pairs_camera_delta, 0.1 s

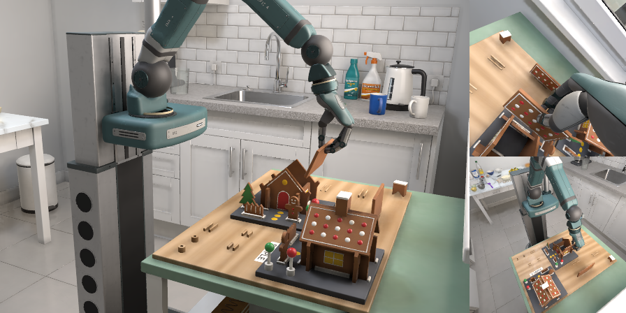R 230 -26 1199, -33 85 40, 84 46 -30, 2, tips 15 37 124, 21 54 126, 4 55 125. Base. Camera 489, 2 -96 -28

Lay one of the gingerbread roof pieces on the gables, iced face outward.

position x=-46 y=-30 z=+5 rotation rx=+4.4 ry=-2.5 rz=+9.0 grip=-2 thumb thumb_x=+1 thumb_y=+12 thumb_z=-4 index index_x=-1 index_y=-9 index_z=-4 middle middle_x=+0 middle_y=-3 middle_z=-1 | base forward=+0 left=+0 turn_left=+0.0
